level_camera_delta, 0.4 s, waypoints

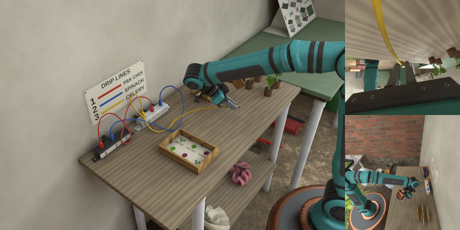R 223 789 1033, 72 69 5, -7 0 100, 14. Camera 863, -3 63 78, 100 4 0

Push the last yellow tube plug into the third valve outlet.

R433431471498503544486
